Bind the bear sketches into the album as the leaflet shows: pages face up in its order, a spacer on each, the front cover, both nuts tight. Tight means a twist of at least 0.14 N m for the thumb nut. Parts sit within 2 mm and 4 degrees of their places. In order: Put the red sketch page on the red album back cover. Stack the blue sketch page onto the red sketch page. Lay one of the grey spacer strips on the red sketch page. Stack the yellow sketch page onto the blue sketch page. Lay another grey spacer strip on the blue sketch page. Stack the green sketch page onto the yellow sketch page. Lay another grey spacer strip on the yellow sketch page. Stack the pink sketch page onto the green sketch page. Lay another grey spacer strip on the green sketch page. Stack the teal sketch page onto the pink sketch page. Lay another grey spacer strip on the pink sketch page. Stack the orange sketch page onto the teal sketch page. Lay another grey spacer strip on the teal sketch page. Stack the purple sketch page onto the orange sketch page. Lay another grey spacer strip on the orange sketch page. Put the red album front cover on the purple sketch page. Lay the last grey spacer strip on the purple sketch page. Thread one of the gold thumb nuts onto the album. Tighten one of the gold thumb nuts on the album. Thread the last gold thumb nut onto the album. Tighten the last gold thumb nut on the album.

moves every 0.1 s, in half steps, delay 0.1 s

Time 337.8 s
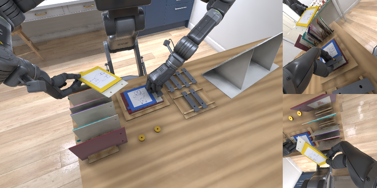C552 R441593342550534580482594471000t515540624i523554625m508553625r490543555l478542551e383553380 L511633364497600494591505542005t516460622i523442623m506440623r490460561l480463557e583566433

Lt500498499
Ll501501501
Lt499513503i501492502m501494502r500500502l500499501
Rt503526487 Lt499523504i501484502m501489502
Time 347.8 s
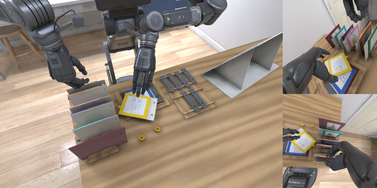C552 R443593345515589542507542409011t515534625i524559626m507559625r490540565l478540558e365548392 L492613356490599487503513599096t514500625i521395625m504380623r487396623l472396602e567572423

R455496511448472504500l501500501 L513528501513458490500e455504474
R454500513448472504500 L512524500511462488500
R454510513450472503500 L510520501511468491500
R459520509454474503500l500499501 L507516503507476493500
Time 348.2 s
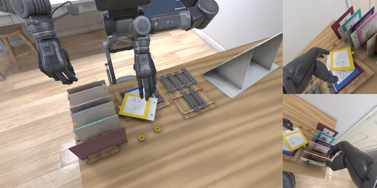C552 R432594346506600507527505404011t515534625i524559626m507559625r490540566l479540559e351547407 L495619356500600495474505596096t514500625i521395625m504380623r487396623l472396602e559574419

R472536508468480501500 L507512503506482494500
R485548507482488502500 L506508501504486495500
R493534504
R499512503497498499500
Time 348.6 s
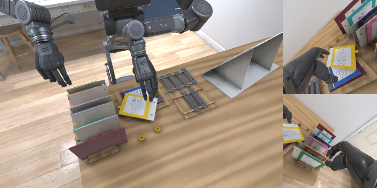C552 R427602347505599488539487409011t515534625i524559626m507559625r490540566l479539560e347547414 L496621356504600499462502592096t514500625i521395625m504380623r487396623l472396602e555575418

hold
hold
L500498500499504503500t500507500i500501501m500516503r500500499l500502501
L498500497499508503500t501515497i500496498m500511501r500495498l500497498
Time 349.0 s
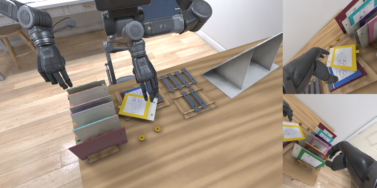C552 R427603347506599487539486409011t515534625i524559626m507559625r490540566l479539560e346547415 L496621356504600499462502593096t514500625i521396625m504381623r487396623l472396603e555575418

L497502492499512503500t501519493i500489494m500501496r500490495l500492494
L498502489501516502500t501517492i500486492m500489492r501488493l500486490
L498502489499518503500t500514492i500487492m500488492r500488492l500490492
L497502488500520504500t502510494r500491494l500493494
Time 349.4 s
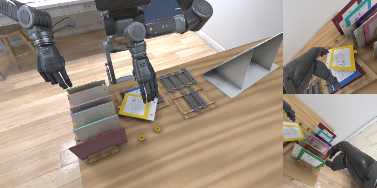C552 R426603347506599487539486409011t515534625i524559626m507559625r490540566l479539560e346547415 L495622354502600499472501596096t515522618i521384618m504383619r488385616l472386595e557574418

L496504486500522504500t500505496i500496497
L495502484500524504500t499501498
L494502483499526506500r500499499
L494504483499526506500
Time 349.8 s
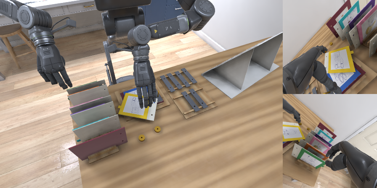C552 R426603347506599487539486409011t515534625i524559626m507559625r490540566l479539560e346547415 L494623350499600500488500599096t515528613i521378614m504378615r487378612l471381591e559574419

L495504484499526506500e510490501
L495504484500526504500
L493504485500524504500
L494506487500520504500
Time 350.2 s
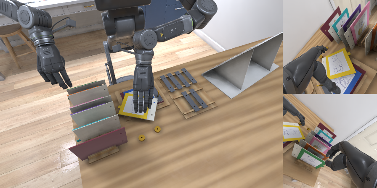C552 R427603347506599487539486409011t515534625i524559626m507559625r490540566l479539560e346547415 L492625346496600501508500600096t514528614i521378614m504378615r487377611l471381591e560572419

L496508490500516504500
L497512492498514504500
L500516496499510503500
L502516499501506502500
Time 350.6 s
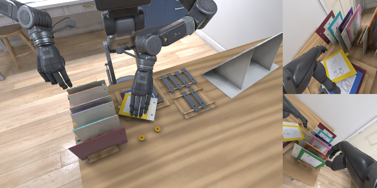C552 R426603347506599487539486409011t515534625i524559626m507559625r490540566l479539560e346547415 L491627344493600501520500598096t514528614i521378614m504378615r487377611l471381591e559573419

L500510500
hold
hold
hold
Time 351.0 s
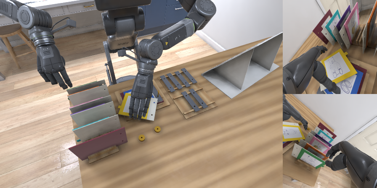C552 R426603347506599487539486409011t515534625i524559626m507559625r490540566l479539560e347547415 L491629343493600502521500598096t514528614i521378614m504378615r487377611l471381591e559574419

L500510500
L497522495
L497528495
L499522494
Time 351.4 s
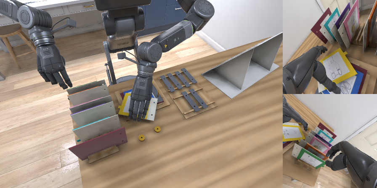C552 R426603347506599487539486409011t515534625i524559626m507559625r490540566l479539560e346547415 L490634342493600502521500598096t514528614i521378614m504378615r487377611l471381591e557576419

L499514494
L499506494
L500502493
L499498491
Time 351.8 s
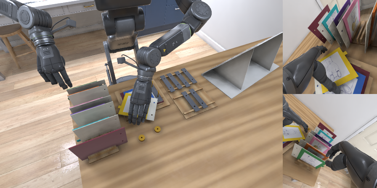C552 R426603347506599487539486409011t515534625i524559626m507559625r490540566l479539560e347547415 L490636340493600502521500598096t514528614i521378614m504378615r487377611l471381591e555577418

L498496489
L500496488
L501498490
L501498490
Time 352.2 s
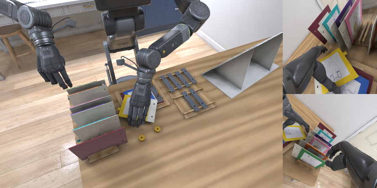C552 R426603347506599487539486409011t515534625i524559626m507559625r490540566l479539560e347547415 L489636338493600502521500598096t514528613i521378614m504378615r487377611l471381591e553576417

L499498491
L499498491
L499498491
L499496491
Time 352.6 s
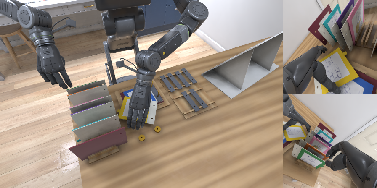C552 R426603347506599487539486409011t515534625i524559626m507559625r490540566l479539560e347547415 L489636335493600502521500598096t514528613i521378614m504378615r487377611l471381591e551576416

L502496499t502501500
L501494506
L505490511t501500500
L503484512
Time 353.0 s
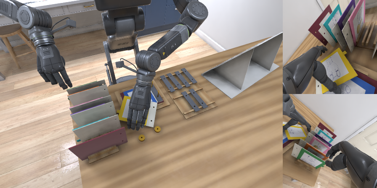C552 R426603347506599487539486409011t515534625i524559626m507559625r490540566l479539560e347547415 L489635336493600502521500598096t516529613i521378614m504378615r487377611l471381591e551576416

L505482511e512488500
L501482509
hold
hold
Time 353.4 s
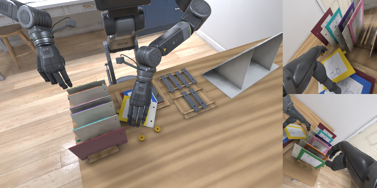C552 R427603347506599487539486409011t515534625i524559626m507559625r490540566l479539560e347547415 L489632337493600502521500598096t515528614i521378614m504378615r487377611l471381591e553574416

hold
L498498501506500499500t500498501i500501501r500503503l500503503
L497498502513500499500t500495503i500503502m500502501
L494498501516500499500t500498502m500502502r500501501
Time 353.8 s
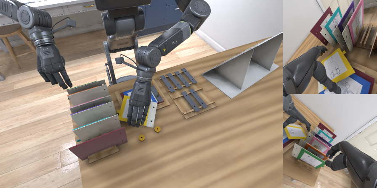C552 R427603347506599487539486409011t515534625i524559626m507559625r490540566l479539560e347547415 L489632337494600507521495598096t515526615i521379615m504378616r487379613l471384593e551573415

L494500501518498498500t500499501m500501501r500501501
L494504501515498498500t500496501i500503501m500501500
L497510502509500499500t500501499i500501501m500501501
L499516506t500498500i500502501m500502501
